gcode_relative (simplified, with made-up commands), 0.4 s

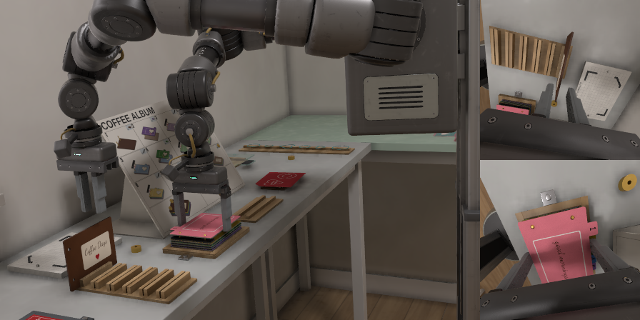R 460 -4 47, 0 1 -100, 98 -21 0, 99. L 621 168 143, 0 0 -100, 97 -22 0, 24. Base. Camera 42 1255 499, 24 -94 -24, -97 -23 -8

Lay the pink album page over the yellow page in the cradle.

T1 G91 G1 X0.0 Y-0.1 Z-4.8 A0.0 B0.0 C0.0 S95.6
T2 G91 G1 X0.4 Y0.2 Z-15.1
